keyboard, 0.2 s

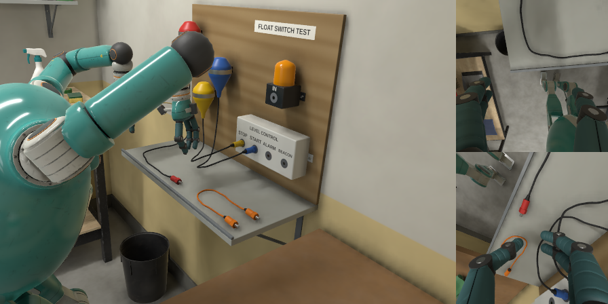R -104 424 1077, 16 99 -6, 34 1 94, 27, tips 0 -23 145, 12 22 147, -12 22 146. L -339 415 1262, 0 100 0, 49 0 -87, 126, tips 0 75 145, 12 -74 147, -12 -74 147. Base. Camera 545, 2 38 93, 100 -4 0

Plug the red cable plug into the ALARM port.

R> a29 f25 w5 e14
